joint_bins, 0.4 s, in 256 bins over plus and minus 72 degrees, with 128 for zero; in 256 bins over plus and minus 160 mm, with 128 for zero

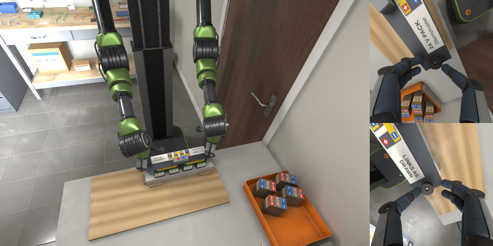R joints -4 40 36 17 -111 27, 609 -153 173, 1 -1 -100, 93 -37 1, 40, tips 0 -29 145, 12 28 146, -12 28 146. L joints -11 40 36 -17 -111 -26, 609 150 173, 1 0 -100, -81 59 -1, 40, tips 0 29 145, 12 -28 146, -12 -28 146. Torso joints 844. Base. Camera 1068 -141 901, -65 22 -73, 27 96 4

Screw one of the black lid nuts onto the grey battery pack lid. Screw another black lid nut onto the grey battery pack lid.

118 124 135 75 129 47 81 128 128 128 128 129 128 128 128 128 138 125 134 180 130 208 80 128 128 128 128 128 128 128 128 128 128 128 128 128
